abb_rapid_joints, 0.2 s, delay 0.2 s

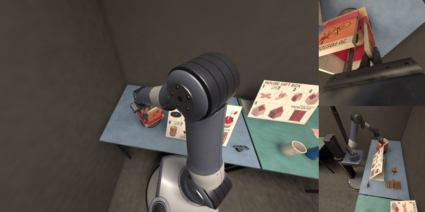R joints -47 31 98 -2 30 3, 395 357 197, 26 26 -93, -71 70 0, 12. Torso joints 555. Base. Head 10 53. Camera 14 167 772, 60 10 -80, 17 -99 0
MoveAbsJ [-47.1,30.9,97.5,-1.7,29.7,3.0], vmax, fine, tool0;
g_MoveTo 12.2;
Set_torso [554.5];
Set_base [0.0,0.0,0.0];
Set_head [9.6,52.8];

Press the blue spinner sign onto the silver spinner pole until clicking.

MoveAbsJ [-47.2,30.8,97.5,-1.7,29.8,3.0], vmax, fine, tool0;
g_MoveTo 27.6;
Set_base [-0.1,-0.2,0.0];
